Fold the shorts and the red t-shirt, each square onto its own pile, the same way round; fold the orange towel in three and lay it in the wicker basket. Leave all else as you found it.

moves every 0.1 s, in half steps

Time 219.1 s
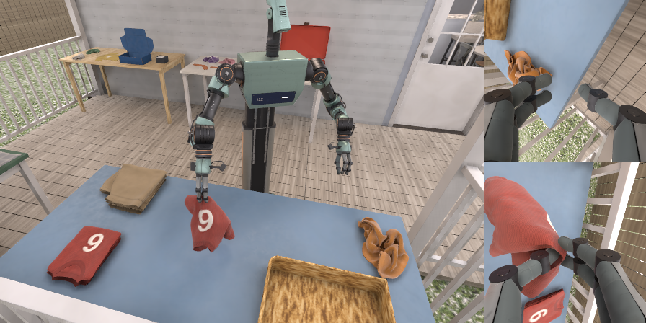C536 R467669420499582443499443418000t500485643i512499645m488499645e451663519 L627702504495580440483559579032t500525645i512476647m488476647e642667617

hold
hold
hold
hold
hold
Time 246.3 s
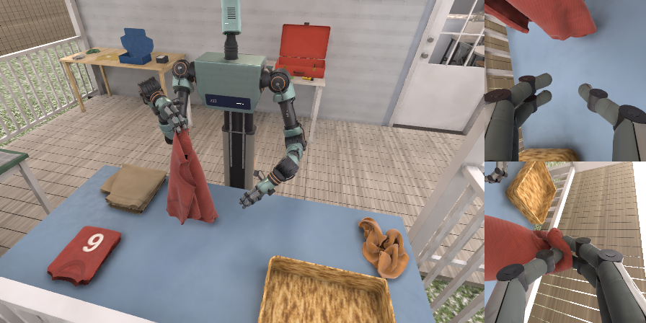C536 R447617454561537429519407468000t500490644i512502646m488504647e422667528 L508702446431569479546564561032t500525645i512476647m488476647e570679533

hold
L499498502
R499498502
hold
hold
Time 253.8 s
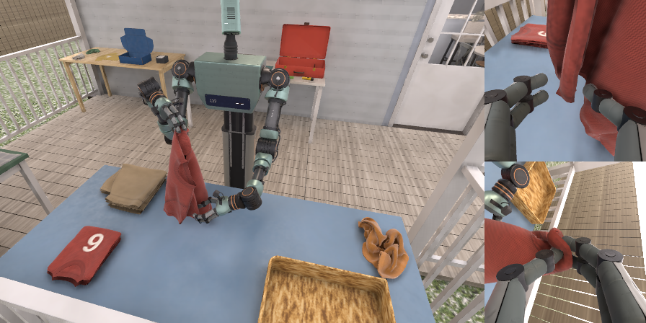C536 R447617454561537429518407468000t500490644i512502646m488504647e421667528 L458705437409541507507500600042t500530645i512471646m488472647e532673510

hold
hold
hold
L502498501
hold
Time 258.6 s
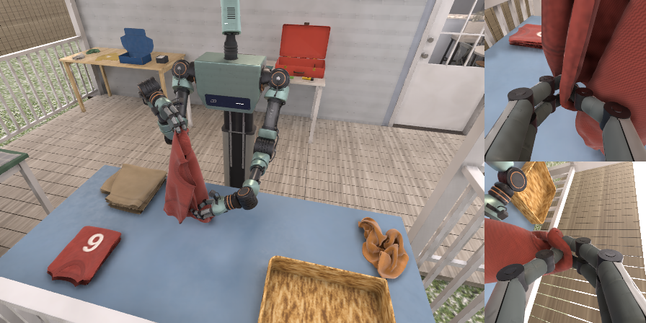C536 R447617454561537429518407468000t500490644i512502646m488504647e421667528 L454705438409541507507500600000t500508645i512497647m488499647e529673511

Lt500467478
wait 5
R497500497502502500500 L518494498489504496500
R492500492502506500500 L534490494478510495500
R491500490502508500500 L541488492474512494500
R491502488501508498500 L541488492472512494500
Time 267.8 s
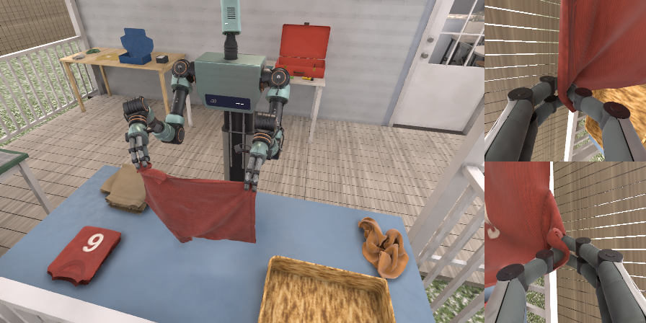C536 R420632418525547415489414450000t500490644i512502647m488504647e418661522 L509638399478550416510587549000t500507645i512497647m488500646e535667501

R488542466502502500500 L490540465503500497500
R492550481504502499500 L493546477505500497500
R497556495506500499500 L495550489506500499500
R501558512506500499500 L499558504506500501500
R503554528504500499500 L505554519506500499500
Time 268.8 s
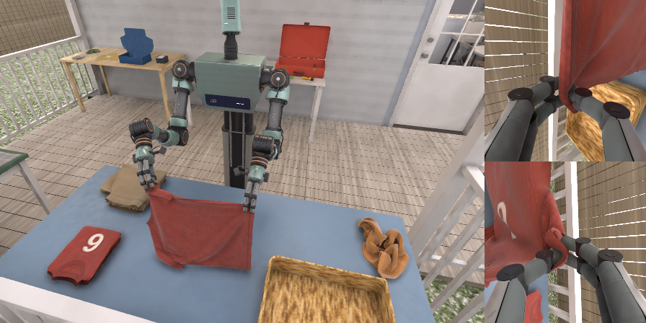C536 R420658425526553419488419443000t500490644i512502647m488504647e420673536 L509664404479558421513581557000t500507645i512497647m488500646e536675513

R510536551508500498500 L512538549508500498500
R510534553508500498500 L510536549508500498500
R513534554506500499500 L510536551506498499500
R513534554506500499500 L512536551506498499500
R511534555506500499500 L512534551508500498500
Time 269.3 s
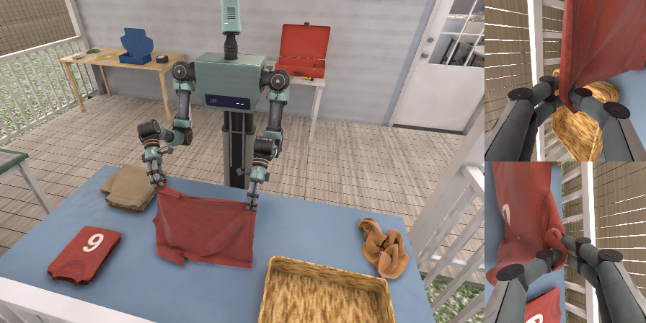C536 R423668438527558423487423438000t500490644i512502647m488504647e423679547 L512674416481563425513577562000t500507645i512497647m488500646e538681525

R511534555508500498500 L512534551508500498500
R512534553508500498500 L512536551506500499500
R512534553506500499500 L512534551506500499500
R513534554506500499500 L512534551506500499500
R511534555506500499500 L510534551506500499500
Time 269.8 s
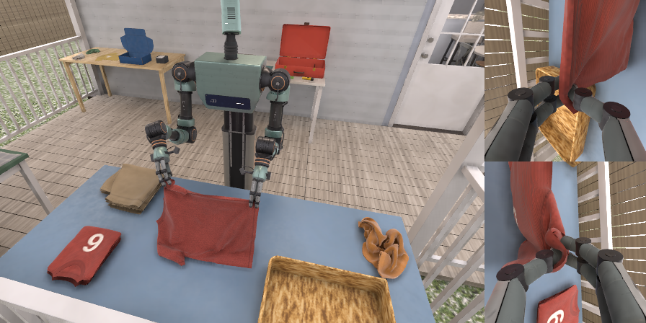C536 R426678452527562426485427434000t500490644i512502647m488504647e426684561 L515684429481568429514573566000t500507645i512497647m488500646e542685538

R510532553506500499500 L510534551506500499500
R510534553508500498500 L512536551508500498500
R512534553508500498500 L512536551508500498500
R512534553506500499500 L512536549506500499500
R512534553506500499500 L512534549506500499500
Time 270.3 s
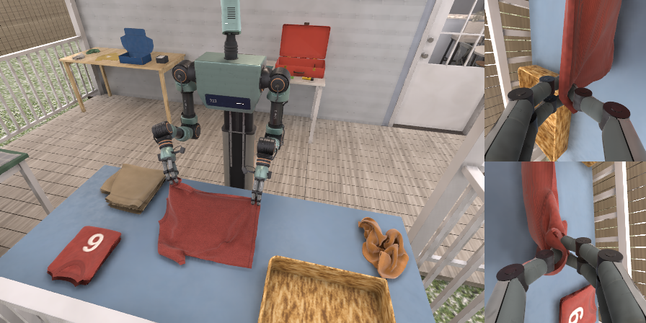C536 R429687466528565430484431430000t500490644i512502647m488504647e429686575 L518694442482572433515569570000t500507645i512497647m488500646e544686551

R511536555506500499500 L512536551506500499500
R510536553506500499500 L510536551506500499500
R510536553506500501500 L510538549506500499500
R512536553508500500500 L512538549508500498500
R512536553508500498500 L513538548508500498500
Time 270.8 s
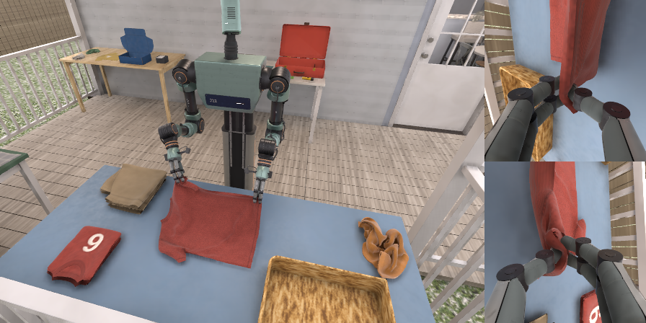C536 R432697479528569434484435426000t500490644i512502647m488504647e433685590 L520704455483576437516565574000t500507645i512497647m488500646e547685565

R512536551508498498500 L512538549508500498500
R510538551508498498500 L510538549508500498500
R510536551508500498500 L510536549508500498500
R510536551508500498500 L511538547508500498500
R512536551508500498500 L511538547508500498500
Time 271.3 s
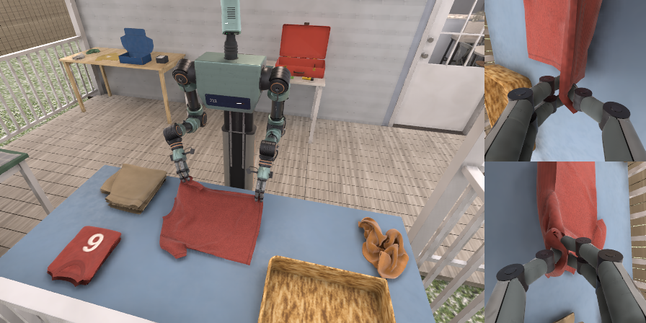C536 R435707493530573439483441421000t500490644i512502647m488504647e435682604 L523714467484580443517559579000t500507645i512497647m488500646e550682577

R512538551508500498500 L511538547508500498500
R512538551508500498500 L511538547508500498500
R510538549508500498500 L511538547508500498500
R510538549508500498500 L511538547508500498500
R512536551508500498500 L511538547508500498500
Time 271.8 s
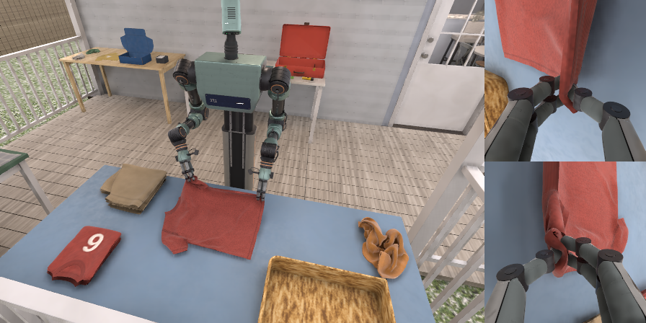C536 R438717506532576444482447417000t500490644i512502647m488504647e437677616 L526725480485585449518553583000t500507645i512497647m488500646e552678587

R511534547508500498500 L511534545508500498500
R507522529506500501500 L507522529506500499500
hold
hold
R500498500
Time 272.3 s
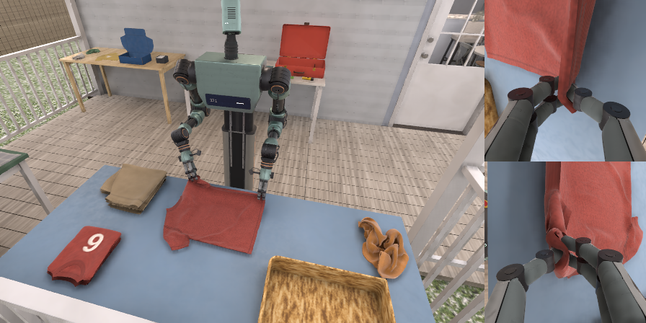C536 R439722512532579447482450415000t500490644i512502647m488504647e439674620 L527730486486587452518550585000t500507645i512497647m488500646e553675591

hold
hold
hold
hold
L501500498
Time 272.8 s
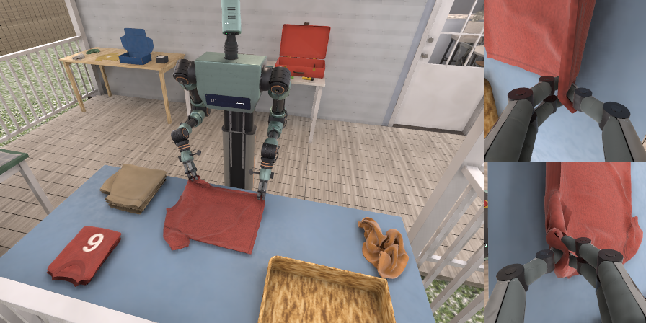C536 R439722512532579447482450415000t500490644i512502647m488504647e439674621 L527730486486587452518550585000t500507645i512497647m488500646e553675591

hold
hold
hold
R497500497508500498500 L500498500508500498500
R496502491518500496500 L500498500516500496500
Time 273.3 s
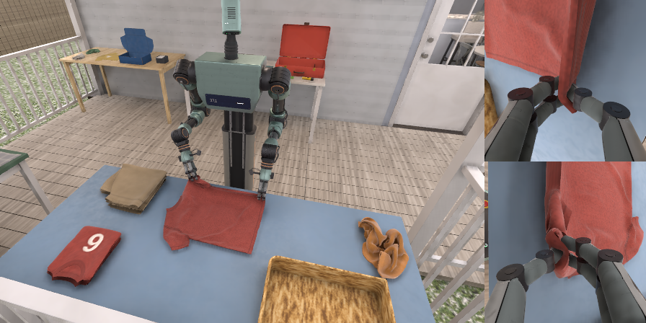C536 R439722512532579448482452414000t500490644i512502647m488504647e439674620 L527730486487587453518548586000t500507645i512497647m488500646e553676590

R494504485522500497500 L499500496519500495500
R495504481522502497500 L499500494521500495500
R495502479522502497500 L499500494521500495500
R495502479522500497500 L499500494521500495500
R494504477522500497500 L499500494519500495500
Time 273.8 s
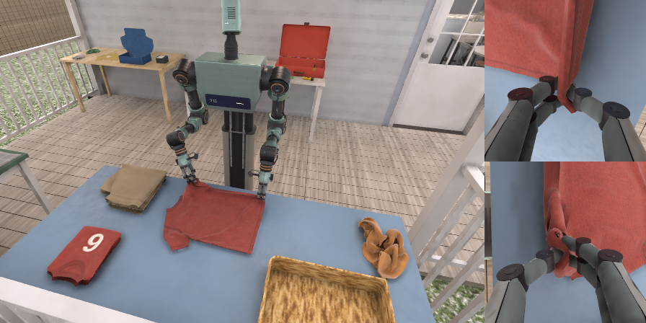C536 R438724508534586463480468407000t500490644i512502646m488503647e437681605 L527731485490594468520533592000t500507645i512497647m488500646e550681579

R494506475522500499500 L498500492520500497500
R494506473523500501500 L498500490520500497500
R493506471523500501500 L497500488521500495500
R493508469521502501500 L497500486521500495500
R490510467521502501500 L494502485519500495500
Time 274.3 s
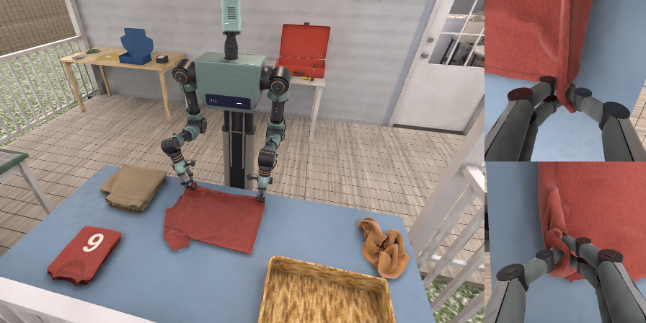C536 R436726500534592482479489403000t500490644i512502646m488503646e436685587 L527731482494599488521513597000t500507645i512497647m488500646e548685566

R490512467521500501500 L496502484519500495500
R492512467519500502500 L496504484519500495500
R493514469517500504500 L496506482519500495500
R493516469515500505500 L493508479519500495500
R491518469513500503500 L494512475518500498500
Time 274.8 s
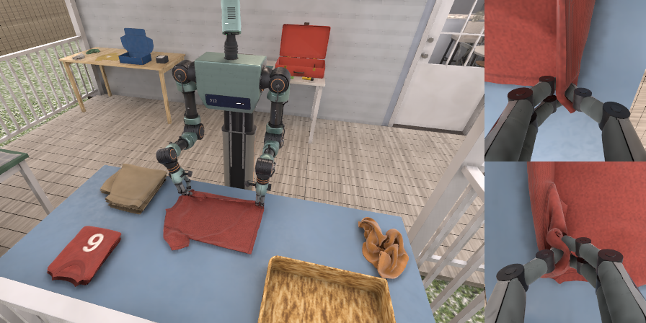C536 R434730492532595498479505402000t500490644i512502646m488503646e434685569 L525733478498600506521494598000t500506645i512497647m488500646e544686551

R491522471511500504500 L494518473516500498500
R492524473511500504500 L494522475514500497500
R494522477511500504500 L493520477512500497500
R497512486 L495512487
R499504496
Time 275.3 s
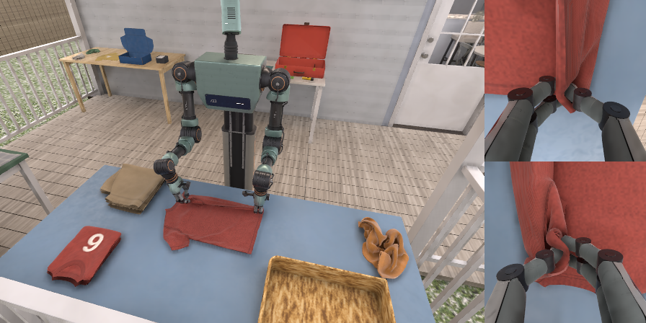C536 R432736485530595507479514403000t500490644i512502646m488503646e432683559 L524738471500598518520482596000t500506644i512497647m488500646e542685539

hold
hold
hold
hold
R499500506 L501500496
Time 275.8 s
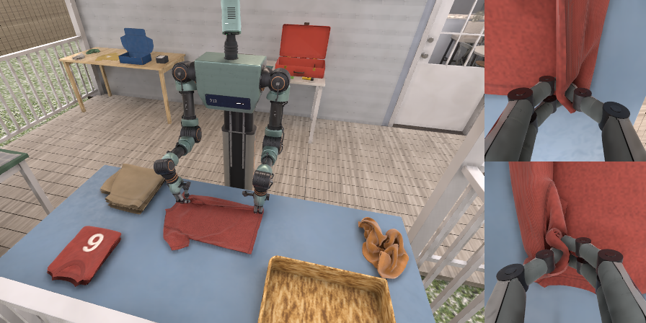C536 R433736485530595507479514403000t500490644i512502646m488503646e432683559 L524738472500598518521483596000t500506644i512497647m488500646e542685539

R501502512 L500500490
R504504516 L497498488
R504504516 L498498490
R504504516 L498498490
R501502514 L498498490
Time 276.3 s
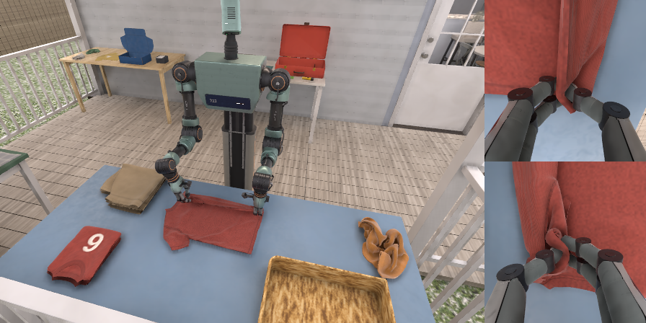C536 R433737488530595507479514403000t500490644i512502646m488503646e433684562 L523738469500598518521483596000t500506644i512497647m488500646e541684536

L499498494
hold
R500498502
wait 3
R501498504
hold
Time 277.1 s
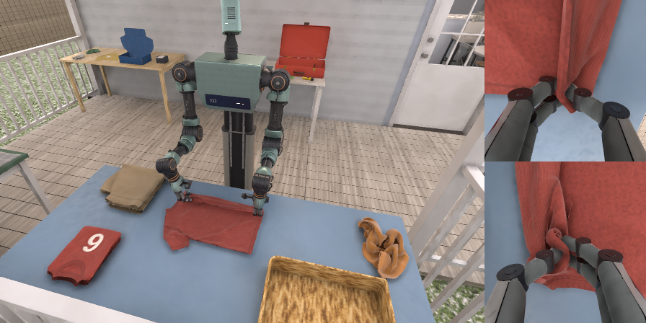C536 R433737489530595507479514403000t500490644i512502646m488503646e434684563 L523738468500598517521483596000t500506644i512497647m488500646e541684535

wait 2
Rt500527483i500479487m500478487 Lt500473482i500523486m500521486
Rt500510493i500496495m500496495 Lt500491493i500505494m500503495
Rt500490500i500517500m500516500 Lt500513500i500484499m500482500
Rt500482501i500523500m500522500 Lt500522502i500477500m500477501
Rt500479503i500525501m500524501 Lt500525503i500476501m500473501
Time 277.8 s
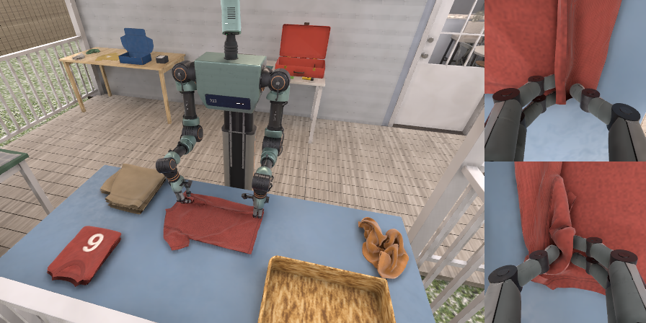C536 R433737489530595507479514403021t500480644i512518646m488518646e434684563 L523738468500598518521483596019t500519645i512482646m488484646e541684535

Rt500487502i500515501m500514501 Lt500515502i500485501m500483501
Rt500495500i500506500m500505500 Lt500505500i500495500m500493500
R500500502i500501500
Rt500501500i500499500 Lt500499500m500501500
Lt500499500
R500498502
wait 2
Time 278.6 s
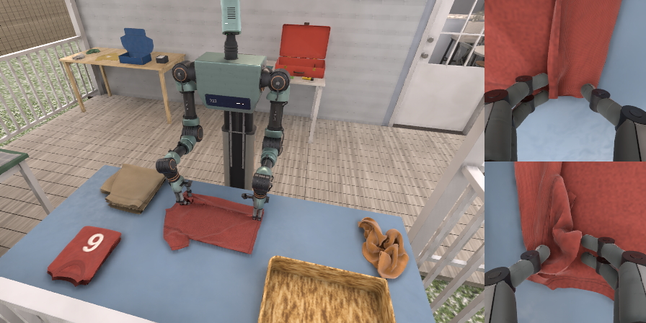C536 R433738489530595507479514403037t500473645i512527647m488527646e434684563 L523738468500598518521483596038t500528646i512473647m488473647e541684535

R497494486 L497496486
R494490473499498502500 L494494473498500500500
R492488465497498505500 L492492465
R494486465497500505500 L492490465496500501500
R494484466497500505500 L492486467494500501500
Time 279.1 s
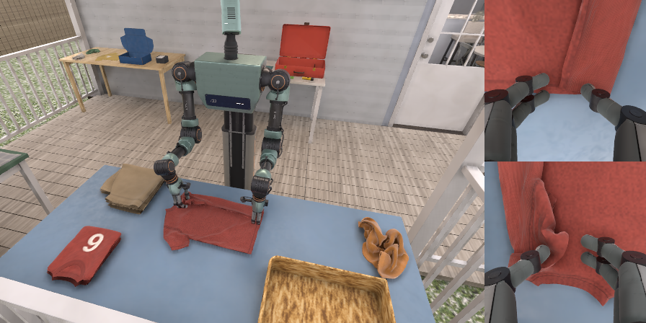C536 R432736483527596506479512403037t500473645i512527647m488527646e433683557 L521737461500599516521484597038t500528646i512473647m488473647e540682529

R493482469495500505500 L493486471
R493480469493500506500 L493482471494500501500
R495480470491500504500 L493482471492500502500
R495478470491500504500 L493480471491500504500
R495478470491500506500 L494478473491500504500
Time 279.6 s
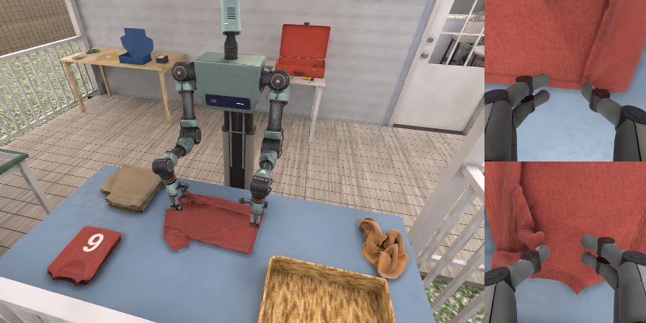C536 R430730473523597500479505402037t500473645i512527647m488527646e433681552 L519733452497599510521491597038t500528646i512473647m488473647e539681524

R495476470489500507500 L494476473491500504500
R495476470489500505500 L494476475493500504500
R496478472491500504500 L494476477491500504500
R496478472493500506500 L493474477491500504500
R496476472493500506500 L493474477491500504500
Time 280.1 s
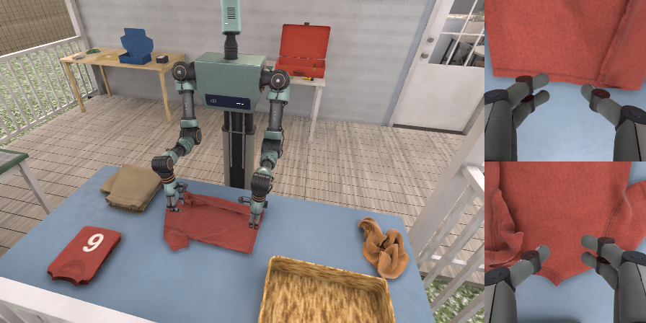C536 R429725465518598492479496402037t500473645i512527647m488527646e434679547 L518727445494600503521499598038t500528646i512473647m488473647e539679521

R497476472491500504500 L494474477491500504500
R497476472491500504500 L494474477491500504500
R498476474493500504500 L493474479491500506500
R498484484 L495482487
hold
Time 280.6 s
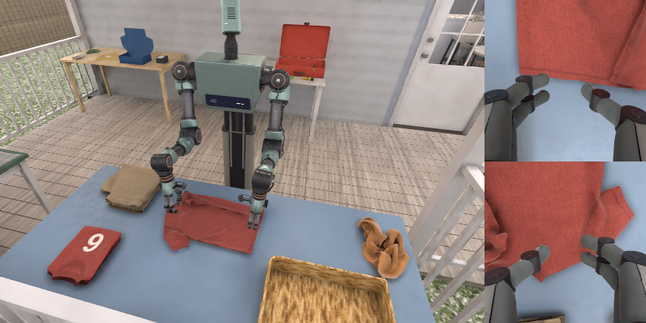C536 R428720458515598486479490403037t500473645i512527647m488527646e435677543 L516721439490599496521506598038t500528646i512473647m488473647e539678518

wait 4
L499498504
hold
hold
hold
R503498522501500496500 L492498508
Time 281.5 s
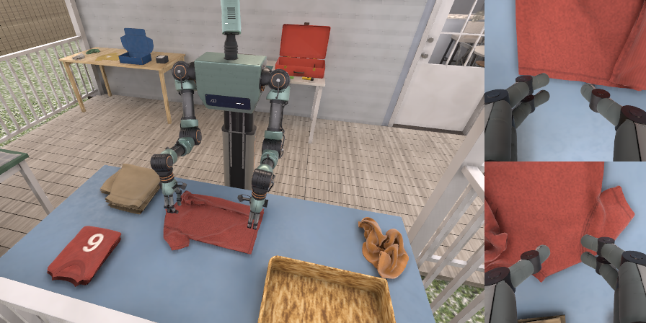C536 R428720458515598486479490403037t500473645i512527647m488527646e435677543 L516722439490599496521506598038t500528646i512473647m488473647e539678518

R508498541502500491500 L484500512500500502500
R508500552501500487500 L479500517
R510502551501498487500 L479500517500500502500
R510504551503498485500 L479502515500500502500
R510506549502498483500 L481502515501500504500
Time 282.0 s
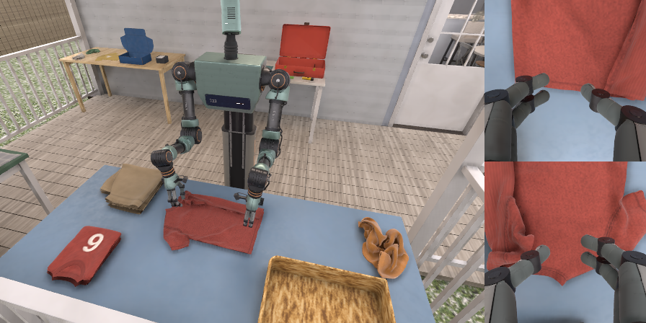C536 R431721470525596488479493402037t500473645i512527647m488527646e433681553 L511722443488599496521506598038t500528646i512473647m488473647e536679521

R509510547503500485500 L481502515
R509514547503500487500 L479502515500500502500
R510520543504500489500 L479500515500500502500
R509528537504500493500 L479500515501502504500
R509536529503500495500 L479502515
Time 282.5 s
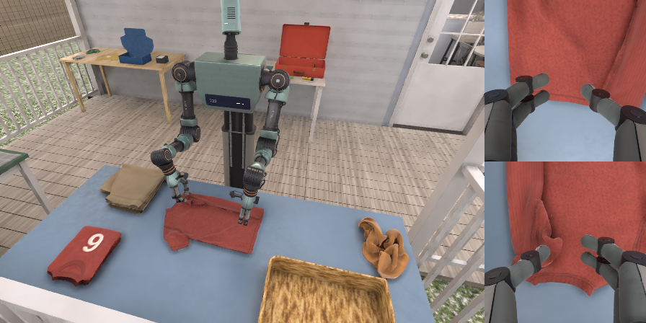C536 R433726481536593491479499402037t500473645i512527647m488527646e431684563 L505723446486599497521506598038t500528646i512473647m488473647e532680524

R507542519 L481504515502500501500
R505546511502500500500 L481502517502500501500
R504544507 L483502514501500504500
R503528503 L488500511
R502508501
